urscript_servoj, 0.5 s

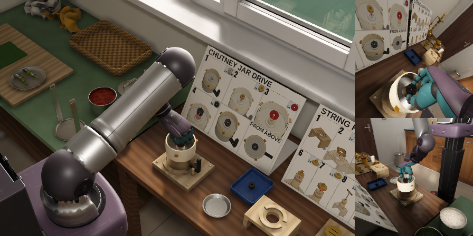R joints -6 73 39 88 95 -74 -26, 524 167 127, 1 0 -100, 38 -93 0, 15, tips 15 25 124, 15 65 125, 7 45 63, -10 43 56, -22 42 51. Torso joints 820. Base. Camera -172 -655 1313, 45 55 -71, 77 -64 0
servoj([-0.1067, 1.2685, 0.6804, 1.5283, 1.6558, -1.2984, -0.4569])
rq_move(215)
set_thumb([0.015, 0.025, 0.124])
set_index([0.015, 0.065, 0.125])
set_middle([0.007, 0.045, 0.063])
set_ring([-0.010, 0.043, 0.056])
set_little([-0.022, 0.042, 0.051])
set_torso([0.820])
set_base([0.000, 0.000, 0.0000])

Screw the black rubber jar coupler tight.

servoj([-0.0841, 1.4579, 0.7738, 1.0144, 2.2644, -1.6305, 0.1325])
rq_move(255)
set_thumb([0.019, 0.045, 0.118])
set_index([0.018, 0.047, 0.119])
set_ring([-0.010, 0.043, 0.055])
set_base([0.000, 0.000, -0.0001])
